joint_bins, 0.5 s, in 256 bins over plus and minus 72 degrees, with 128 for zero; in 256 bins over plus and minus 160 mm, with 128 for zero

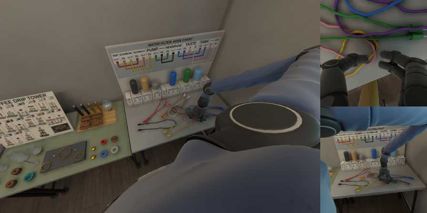R joints 59 89 -104 115 -48 -19 -112, 377 -621 29, 0 0 -100, -75 -66 0, 26, tips 0 -25 159, 15 24 160, -15 23 160. Torso joints 875. Base. Head -34 52. Camera 115 -53 904, 51 -35 -79, -57 -82 0

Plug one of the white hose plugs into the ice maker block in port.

127 128 129 126 128 129 103 43 128 128 128 128 128 128 128 128 128 128 128 128 128 128 128
